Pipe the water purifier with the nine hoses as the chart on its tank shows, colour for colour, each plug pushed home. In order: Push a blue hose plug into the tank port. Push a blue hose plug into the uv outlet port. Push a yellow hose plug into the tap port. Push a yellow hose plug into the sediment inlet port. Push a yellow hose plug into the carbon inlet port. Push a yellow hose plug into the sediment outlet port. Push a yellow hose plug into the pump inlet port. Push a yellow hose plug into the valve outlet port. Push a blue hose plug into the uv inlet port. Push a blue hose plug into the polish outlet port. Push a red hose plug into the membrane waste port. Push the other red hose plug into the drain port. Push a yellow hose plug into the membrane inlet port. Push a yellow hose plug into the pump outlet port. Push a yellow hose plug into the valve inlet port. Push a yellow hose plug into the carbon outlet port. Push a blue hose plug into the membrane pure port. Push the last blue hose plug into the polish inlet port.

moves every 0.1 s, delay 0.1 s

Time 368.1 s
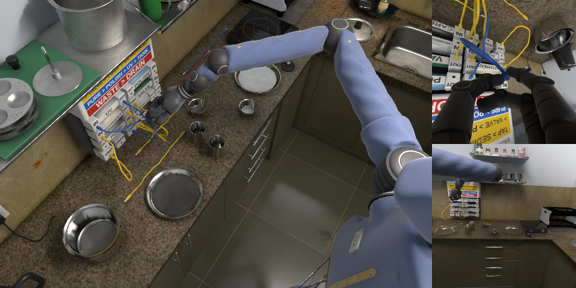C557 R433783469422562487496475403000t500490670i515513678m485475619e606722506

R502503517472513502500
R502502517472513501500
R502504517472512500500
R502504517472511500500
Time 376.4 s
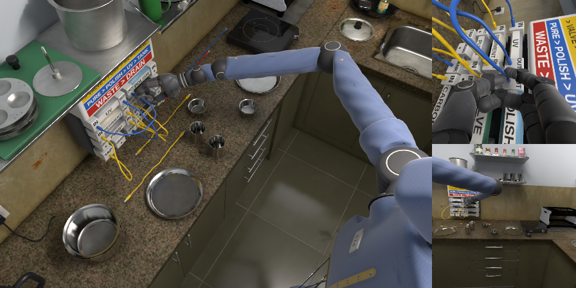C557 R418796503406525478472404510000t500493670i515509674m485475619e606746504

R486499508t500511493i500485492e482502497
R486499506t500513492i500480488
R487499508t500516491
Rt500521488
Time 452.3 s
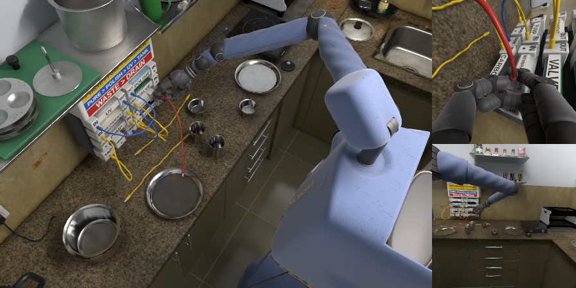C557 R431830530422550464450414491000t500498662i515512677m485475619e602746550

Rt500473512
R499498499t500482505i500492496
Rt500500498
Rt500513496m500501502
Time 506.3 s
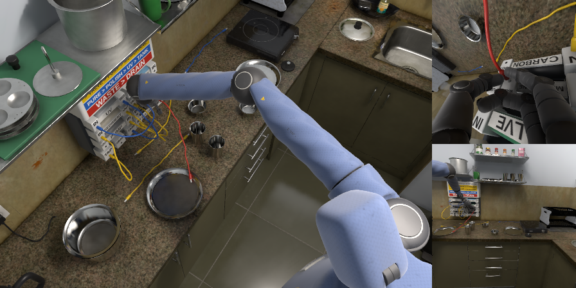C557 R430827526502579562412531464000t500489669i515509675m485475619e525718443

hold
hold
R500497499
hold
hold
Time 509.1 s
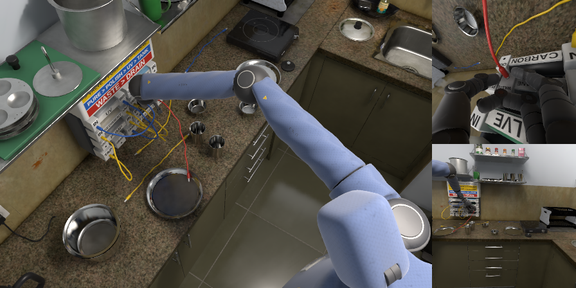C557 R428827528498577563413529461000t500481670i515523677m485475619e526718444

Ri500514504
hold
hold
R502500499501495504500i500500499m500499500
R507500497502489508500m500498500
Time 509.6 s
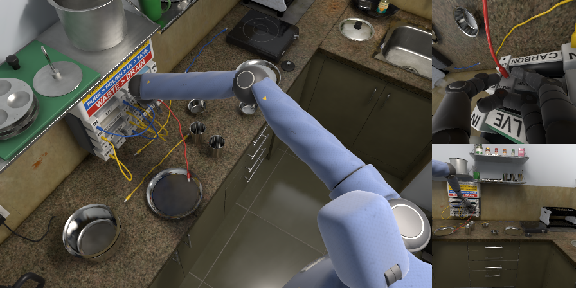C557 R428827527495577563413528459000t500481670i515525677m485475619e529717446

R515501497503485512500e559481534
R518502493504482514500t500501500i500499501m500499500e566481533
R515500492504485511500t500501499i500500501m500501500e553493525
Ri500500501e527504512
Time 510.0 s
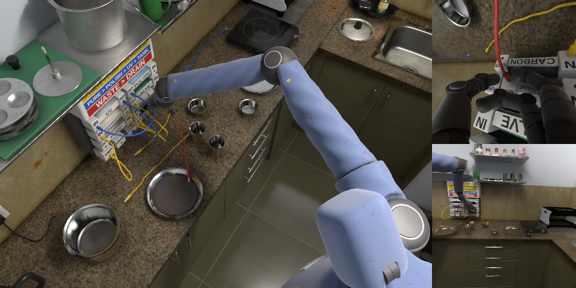C557 R432827526470571564420518442000t500482670i515524677m485474619e552709458

Rt500501499
hold
hold
hold
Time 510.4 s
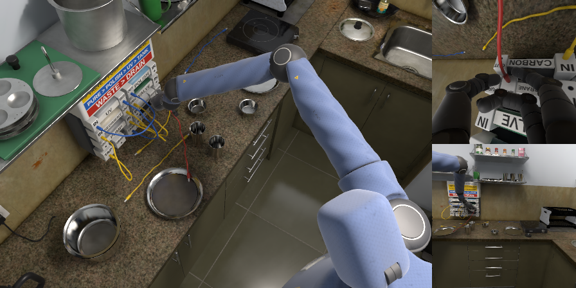C557 R432828526468570563421517441000t500483669i515524678m485475619e555709459

R505498497501497503500e516510507
R507499495502494505500e530517513
R507500497502495504500
hold
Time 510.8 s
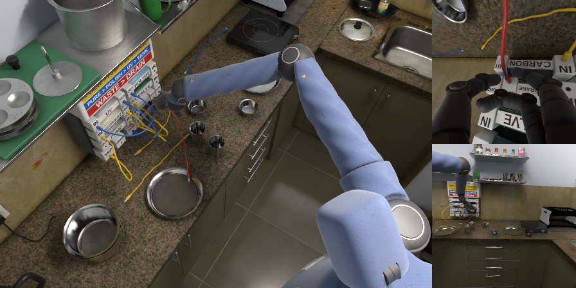C557 R435828525461567563424515437000t500483669i515524678m485475619e563712463

hold
hold
R500498498
hold
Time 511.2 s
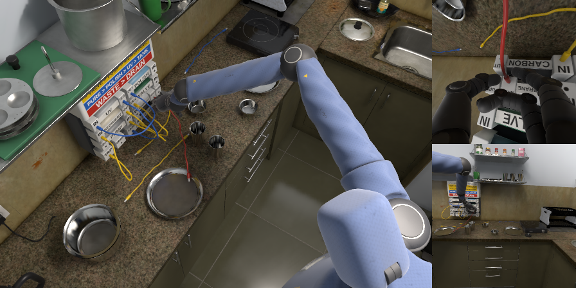C557 R434828525461567563424515437000t500483669i515524678m485475619e563712463

R502498499
R502498499
hold
hold
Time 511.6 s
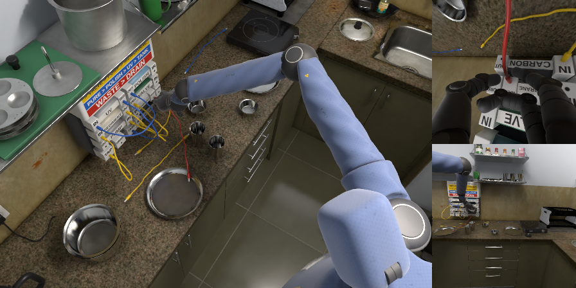C557 R435828525461567563424515437000t500483669i515524678m485475619e564712463

hold
Rt500515499i500481495
Rt500515498i500480493
Rt500512499i500480493
Ri500485494
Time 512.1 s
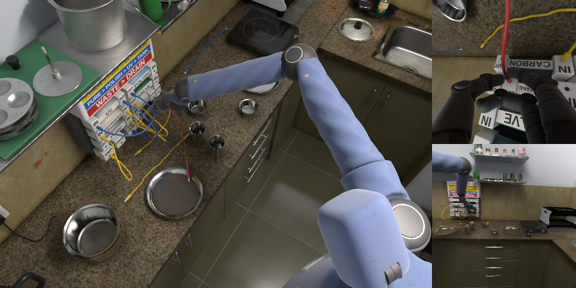C557 R434828525461567563424515437000t500494669i515513675m485475619e564712463

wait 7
R500498498
hold
hold
R495499502
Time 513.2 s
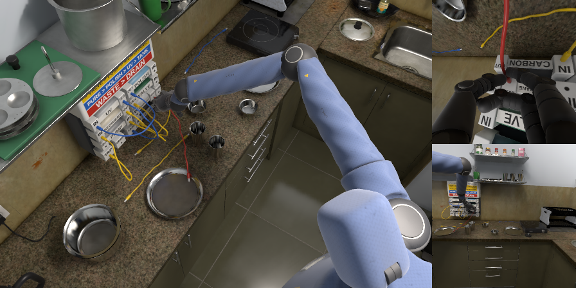C557 R434828525461567563424515437000t500494670i515512675m485475619e564712463

R490499506
R487499507
R486497508t500508495
R485497509t500510493i500479489
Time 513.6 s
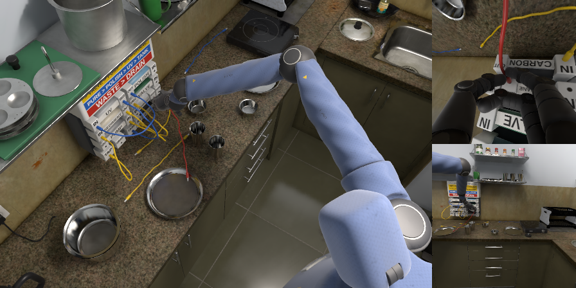C557 R433829526461568562424515437000t500493669i515510674m485475619e561714462

R485497510t500513492
Rt500517490
R488496508t500523487
R493495504t500525485
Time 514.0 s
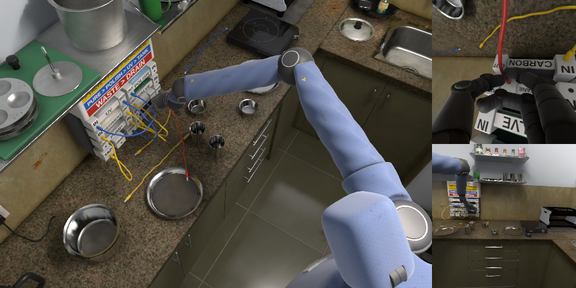C557 R432829527462568562424515436000t500492667i515509673m485475619e560715462

R502497498
R504497496t500510499
R503497496t500513496e504500501
R502497496t500517492e500500500
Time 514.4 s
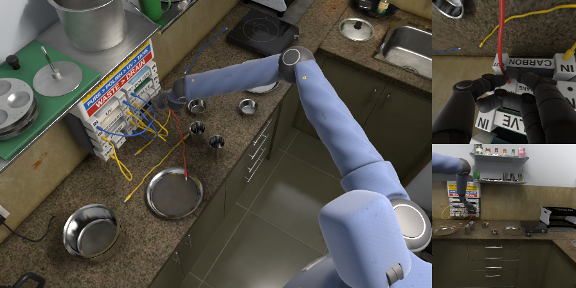C557 R433828526461568562424515437000t500494669i515511674m485475619e562714463

Rt500520488
Rt500511494
Rt500505498
Rt500495500i500506503
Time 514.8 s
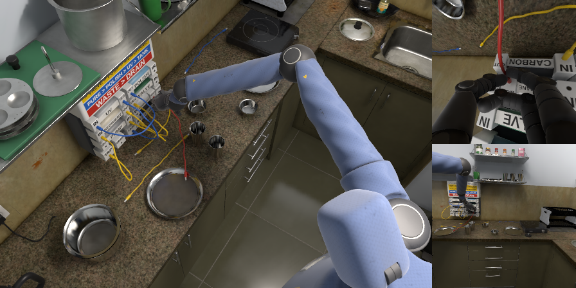C557 R433828526461567563424515437000t500495669i515512675m485475619e563713463

Ri500517503
hold
hold
R500498499
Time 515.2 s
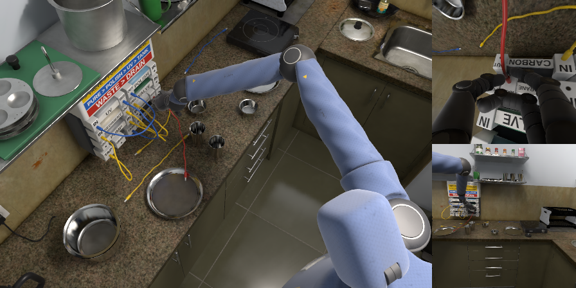C557 R433828526461567563424515437000t500491669i515526678m485475619e563713463

hold
hold
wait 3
R501494496
R503489493
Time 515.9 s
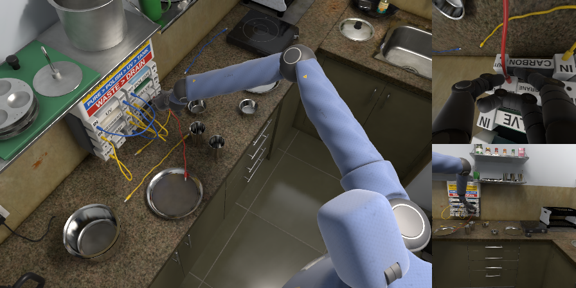C557 R433828526461567563424515437000t500490669i515529678m485475619e563713463

R507484485
R511480477
R518472474e518481503
R525465472e524477504
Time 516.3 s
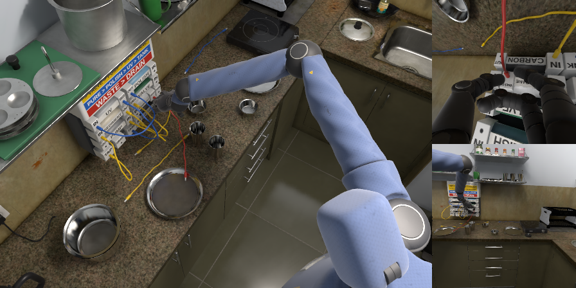C557 R438820518460567563424515437000t500490669i515529678m485475619e569707464

R529464470500499499500e527476504
R529470468499498496500e523478502
R526490468497495489500e508484499
R522514468496492482500e491491496
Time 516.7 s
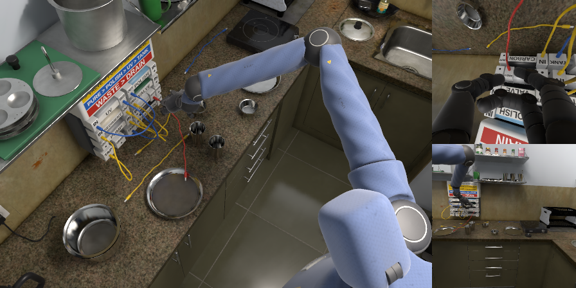C557 R450809505462570560428518433000t500490669i515529678m485475619e579696465

R518530472495489479500
R515535474494488478500
R516538475493488478500e484522500
R516537476493487479500e483525500
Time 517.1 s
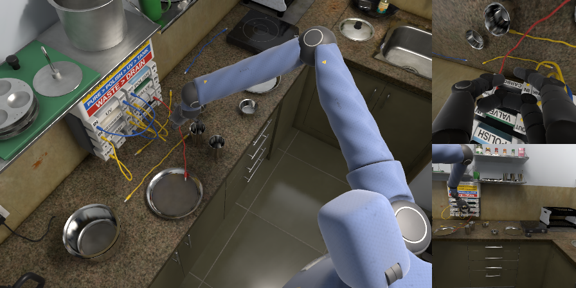C557 R457824494476584549448532421000t500490669i515529678m485475619e573698464

R516539477492487481500
R513538478492487483500
R511537481493489485500
R508532484494491488500e481523497
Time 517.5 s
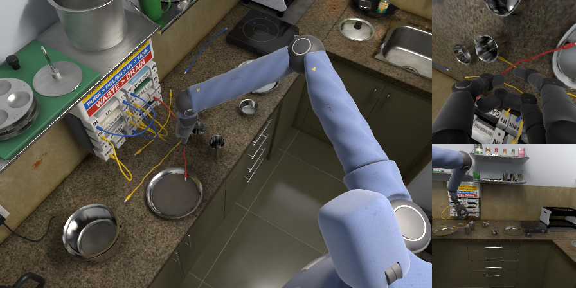C557 R463841485490593537472533410000t500490669i515529678m485475619e565706463

R507527489496494491500e490530500
R505522492497496494500
R503516495498497497500
R501509497
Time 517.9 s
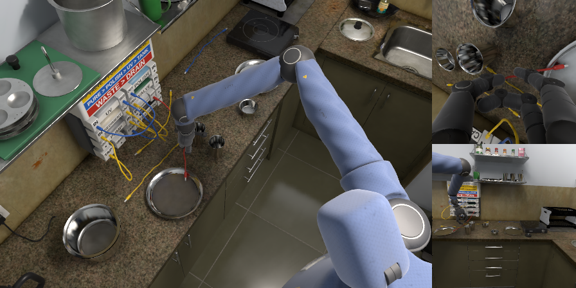C557 R466852482497595531482530406000t500490669i515529678m485475619e562714462

R500503498
hold
hold
hold
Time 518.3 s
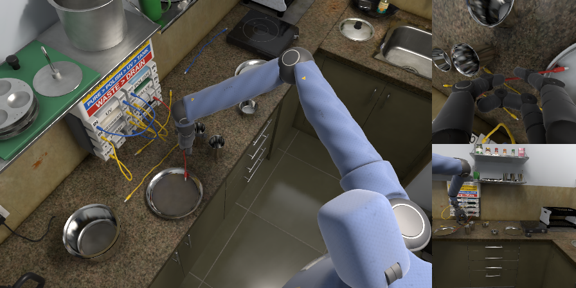C557 R466853482496595531482530406000t500490669i515529678m485475619e562715462

R500502499
R500507499
R500513498
R500516498
R500515499
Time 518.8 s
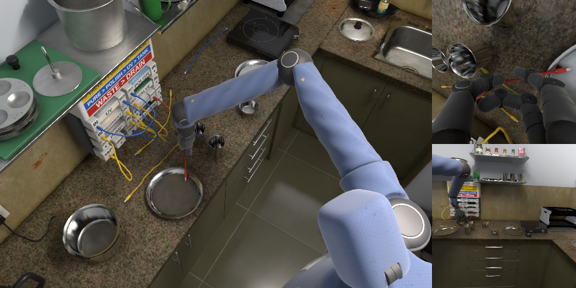C557 R466858482497595531482530406000t500490669i515529678m485475619e561719462

R501512499
R501508498
R500505498
hold
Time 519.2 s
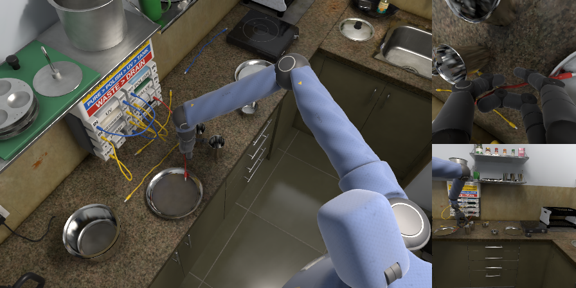C557 R466863482497595531482530406000t500490669i515529678m485475619e560722462

hold
hold
hold
R498498498
R494498498
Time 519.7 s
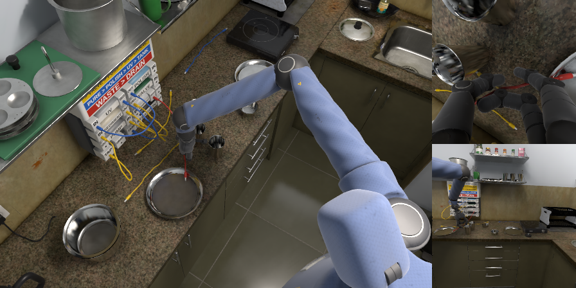C557 R465863482496595531482530406000t500490669i515529678m485475619e560722462

R488498496
R483499495
R480499495
R481498496e479503492
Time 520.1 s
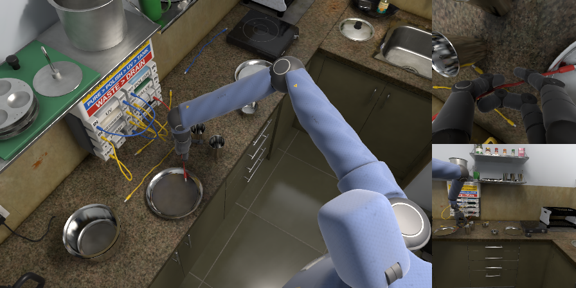C557 R459863481497595531482530406000t500490669i515529678m485475619e554724460

R485498496
R491497497
R498490499
R504484499
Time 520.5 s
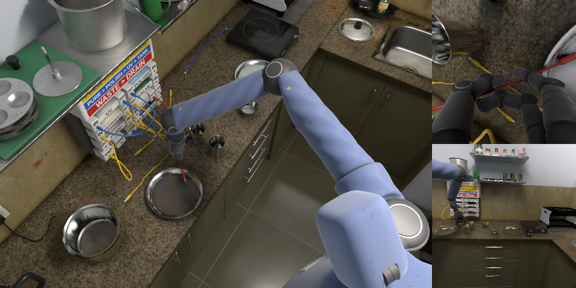C557 R455862480497595531482530406000t500490669i515529678m485475619e550723458

R507476500
R508472500
R507475500
R504484499
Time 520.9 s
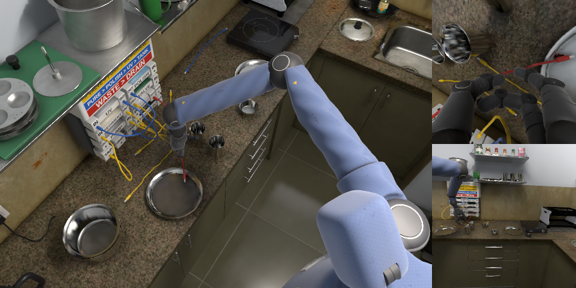C557 R458852481496595531482530406000t500490669i515529678m485475619e555716460

R502493499
hold
R500498499
hold
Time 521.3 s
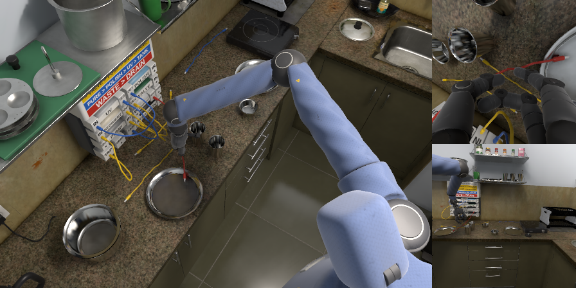C557 R458851481496595531482530406000t500490669i515529678m485475619e556716460

R501497498
R503496495500498498500
R505494492499496497500
R508490486497492496500
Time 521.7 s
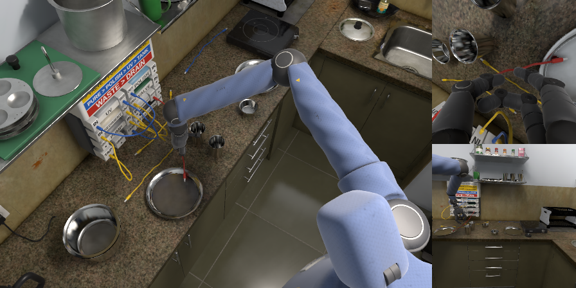C557 R460850480498595531485530406000t500490669i515529678m485475619e556714460

R512487480495488494500e502487500
R516483474494484491500
R518482470493481489500
R518483469491478489500
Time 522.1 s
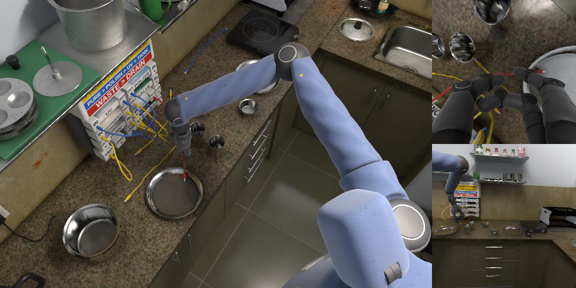C557 R466844470502597523509523403000t500490669i515529678m485475619e558707460

R516484469489477489500
R513487471489477489500
R508491473489476490500
R503497476488476491500e484496493
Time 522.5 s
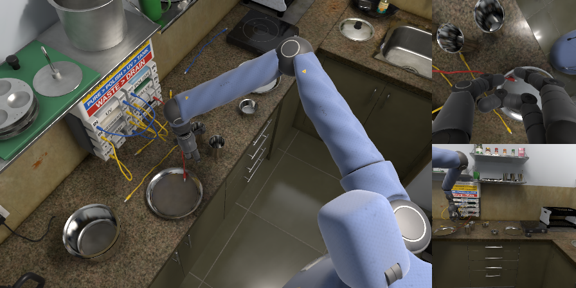C557 R471839458511599511544505410000t500490669i515529678m485475619e557702459

R498501480487477492500e478500491
R489509485487477493500
R483517490487476493500
R477525494487477494500
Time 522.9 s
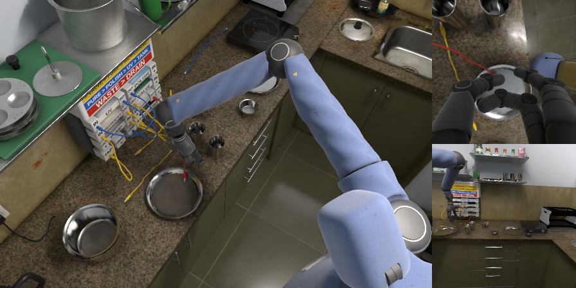C557 R468843451520598498571484432000t500490669i515529678m485475619e545704454

R475530497488479496500
R479533499489483498500
R484533499492486499500
R491529500495491499500
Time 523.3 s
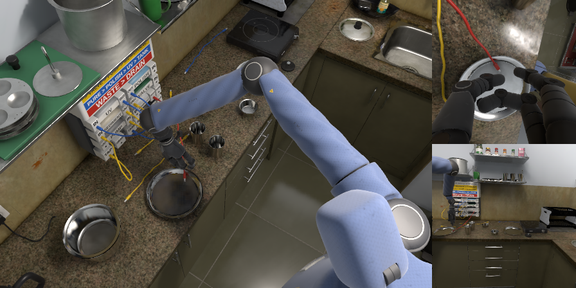C557 R459857451526596488585471456000t500490669i515529678m485475619e530715446

R495523500498495500500
R498517500499498500500
R499510500
R500504499
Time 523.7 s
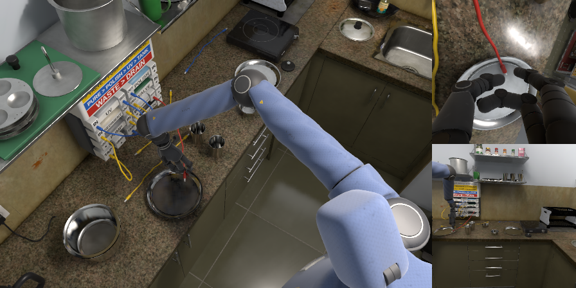C557 R458865451528595486587469461000t500490669i515529678m485475619e525722444

hold
hold
R502498498501502501500
R505496499502504502500
